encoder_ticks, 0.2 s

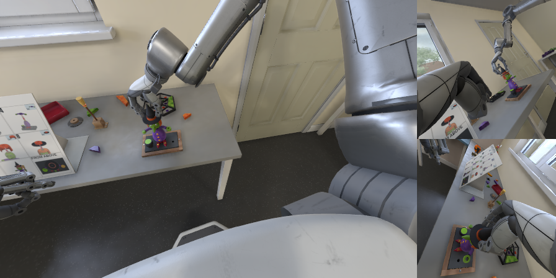R joints 126 38 -132 117 40 -7 88, 561 54 182, 0 -1 -100, 50 87 -1, 38, tips 14 24 134, 26 78 136, 7 78 136, -11 43 71. L joints -36 110 -8 114 -130 -55 -150, 402 354 143, 47 -62 -62, -43 45 -78, 0, tips 23 -48 87, 19 -52 134, 7 -47 80, -11 -44 71. Torso joints 621. Base. Camera 125 -21 551, 57 -19 -80, -31 -95 0
3480,2484,546,3382,2508,1971,3045,38,14,24,134,26,78,136,7,78,136,-11,43,71,1636,3302,1953,3341,568,1417,342,0,23,-48,87,19,-52,134,7,-47,80,-11,-44,71,621,0,0,2048

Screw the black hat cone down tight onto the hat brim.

3484,2439,464,3249,2414,2302,2886,38,14,24,134,26,78,136,7,79,135,-11,43,71,1638,3297,1955,3341,561,1422,347,0,23,-48,87,18,-52,134,7,-47,81,-11,-44,71,622,0,0,2048
